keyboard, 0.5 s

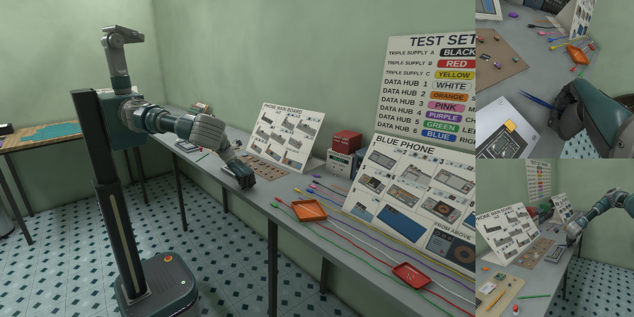R 11 569 1012, 6 100 0, 79 -5 -61, 0, tips 18 37 106, 19 53 108, 6 44 71, -10 41 63, -21 40 57. Base. Camera 565, -2 39 92, 100 5 0

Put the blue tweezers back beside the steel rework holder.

> z7 thumb 0 -7 0 index -1 10 0 middle 0 0 1 ring 0 0 2 little 0 0 2
